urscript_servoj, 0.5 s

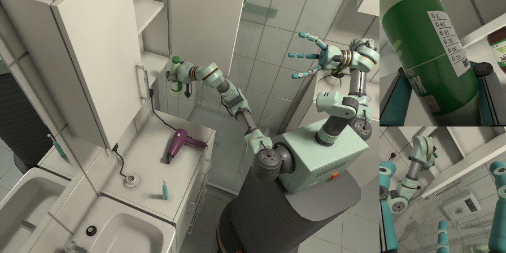R joints 118 33 -38 135 -125 85 -70, 294 9 1518, 52 85 -7, 79 -45 40, 142, tips 0 -82 147, 71 41 147, -71 41 147. L joints 81 -13 33 115 86 133 3, 573 406 1335, 79 41 -47, -46 89 -1, 1, tips 0 9 141, 0 -7 139, 8 4 131. Torso joints 428. Camera -287 705 2144, 54 -26 -80, -39 -92 3
servoj([2.0524, 0.5773, -0.6675, 2.3633, -2.1865, 1.4797, -1.2221]) # right
rq_move(0) # right
set_thumb([0.000, -0.082, 0.147]) # right
set_index([0.071, 0.041, 0.147]) # right
set_middle([-0.071, 0.041, 0.147]) # right
servoj([1.4121, -0.2352, 0.5844, 2.0050, 1.5013, 2.3276, 0.0549]) # left
rq_move(253) # left
set_thumb([0.000, 0.009, 0.141]) # left
set_index([0.000, -0.007, 0.139]) # left
set_middle([0.008, 0.004, 0.131]) # left
set_torso([0.428])

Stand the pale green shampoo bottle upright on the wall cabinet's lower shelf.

servoj([1.5916, -0.1462, 0.4978, 1.7254, 1.5044, 2.2909, 0.2334]) # left
rq_move(230) # left
set_thumb([0.001, -0.012, 0.126]) # left
set_index([-0.011, 0.021, 0.118]) # left
set_middle([-0.009, -0.005, 0.146]) # left
